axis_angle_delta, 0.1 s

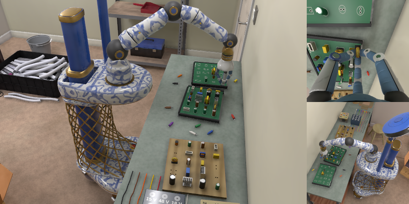R 616 149 92, 1 1 -100, 89 -45 0, 6, tips 0 -10 146, 9 5 146, -10 6 146. Base. Camera 517 -1204 940, -17 78 -61, 98 22 0

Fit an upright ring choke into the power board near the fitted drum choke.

position: -0.1 5.3 0.0; rotation: 0.85 -0.53 0.00 0.7; gripper: 0.0; thumb: 0.0 0.7 -0.4; index: -0.9 -0.4 -0.5; middle: 0.9 -0.5 -0.6
base: 0.0 0.0 0.0
